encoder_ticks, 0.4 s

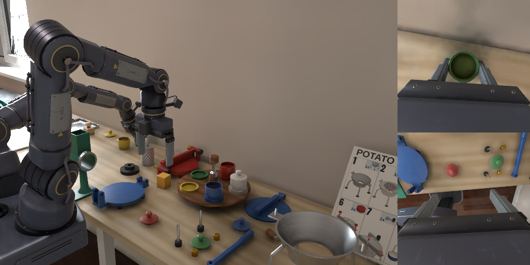R joints -13 -2 -15 114 -22 69 6, 339 -289 252, 0 0 -100, 0 -100 0, 110. L joints 10 71 3 39 -27 40 7, 771 302 38, 47 4 -88, 9 -100 1, 58. Torso joints 542. Base. Camera -332 -1048 687, 71 62 -34, 66 -75 1
1897,2024,1874,3345,1796,2831,2118,110,2164,2861,2081,2494,1735,2502,2126,58,542,0,0,2048

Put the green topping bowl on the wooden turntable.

1897,2023,1874,3345,1796,2831,2118,110,2126,2794,2090,2515,1741,2561,2112,52,542,0,0,2048
